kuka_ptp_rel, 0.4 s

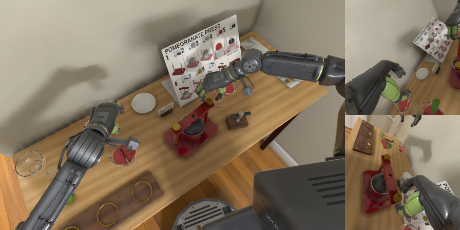R joints 106 41 -109 95 117 -45 -27, 510 -98 204, 2 1 -100, 34 94 2, 39, tips 15 20 124, 24 74 125, 6 74 125, -10 40 66, -21 39 60. L joints 111 79 -94 126 73 -53 36, 471 261 308, 30 -10 -95, -89 32 -31, 44, tips 15 -18 124, 24 -77 125, 7 -76 125, -10 -41 66, -21 -40 59. Torso joints 458. Base. Camera 96 190 915, 48 -15 -87, -33 -94 -2

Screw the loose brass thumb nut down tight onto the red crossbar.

R: PTP_REL {A1 -9.29, A2 -11.09, A3 11.57, A4 -23.29, A5 13.66, A6 -31.79, A7 -49.03}
R: GRIP(38.7)
L: PTP_REL {A1 0.07, A2 0.02, A3 0.05, A4 0.04, A5 0.07, A6 -0.08, A7 0.00}
